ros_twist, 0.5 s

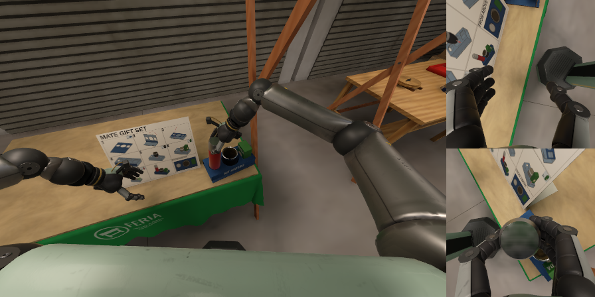R 550 55 238, 5 48 -88, 100 -9 0, 51, tips 0 -36 145, 23 23 146, 0 33 147, -23 30 146. L 375 365 179, 23 -38 -90, -86 -50 0, 92, tips 0 56 145, 23 -54 147, 0 -54 147, -23 -54 147. Base. Head 2 52. Camera 129 5 759, 61 2 -79, 3 -100 0

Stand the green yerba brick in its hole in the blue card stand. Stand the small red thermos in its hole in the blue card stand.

right_twist: {linear: {x: 0.023, y: 0.020, z: -0.002}, angular: {x: -0.03, y: 0.00, z: -0.01}}
right_gripper: {position: 0.036}
right_thumb: {thumb_x: 0.000, thumb_y: 0.000, thumb_z: 0.000}
right_index: {index_x: 0.000, index_y: 0.000, index_z: 0.000}
right_middle: {middle_x: 0.000, middle_y: 0.000, middle_z: 0.000}
right_ring: {ring_x: 0.000, ring_y: 0.000, ring_z: 0.000}
left_twist: {linear: {x: 0.000, y: 0.002, z: 0.000}, angular: {x: 0.00, y: 0.00, z: 0.00}}
left_gripper: {position: 0.092}
left_thumb: {thumb_x: 0.000, thumb_y: 0.000, thumb_z: 0.000}
left_index: {index_x: 0.000, index_y: 0.000, index_z: 0.000}
left_middle: {middle_x: 0.000, middle_y: 0.000, middle_z: 0.000}
left_ring: {ring_x: 0.000, ring_y: 0.000, ring_z: 0.000}
cmd_vel: {linear: {x: 0.000, y: 0.000}, angular: {z: 0.000}}
head: {pan: 0.00, tilt: 0.00}
